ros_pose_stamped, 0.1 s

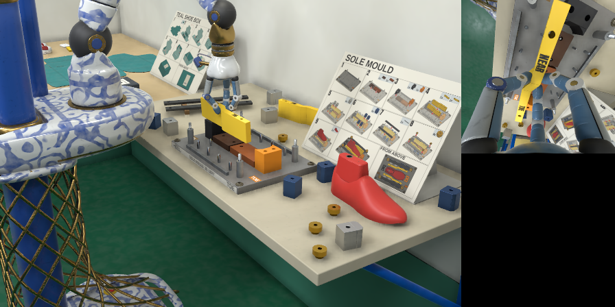R 339 -220 970, 1 0 -100, 98 -18 1, 13, tips 0 -18 146, 12 6 145, -10 5 144. Base. Camera -428 -1516 1487, 47 79 -40, 85 -52 -1
pose: {position: {x: 0.3385, y: -0.2198, z: 0.9700}, orientation: {x: 0.767, y: 0.642, z: 0.006, w: 0.004}}
gripper: {position: 0.0126}
thumb: {thumb_x: 0.0000, thumb_y: -0.0183, thumb_z: 0.1463}
index: {index_x: 0.0118, index_y: 0.0061, index_z: 0.1446}
middle: {middle_x: -0.0102, middle_y: 0.0049, middle_z: 0.1440}
base: {forward: 0.0000, left: 0.0000, turn_left: 0.000}

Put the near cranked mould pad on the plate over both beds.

pose: {position: {x: 0.3286, y: -0.2301, z: 0.9458}, orientation: {x: 0.781, y: 0.625, z: 0.000, w: 0.005}}
gripper: {position: 0.0000}
thumb: {thumb_x: 0.0000, thumb_y: -0.0033, thumb_z: 0.1392}
index: {index_x: 0.0075, index_y: -0.0038, index_z: 0.1400}
middle: {middle_x: -0.0071, middle_y: -0.0041, middle_z: 0.1400}
base: {forward: 0.0000, left: 0.0001, turn_left: 0.000}
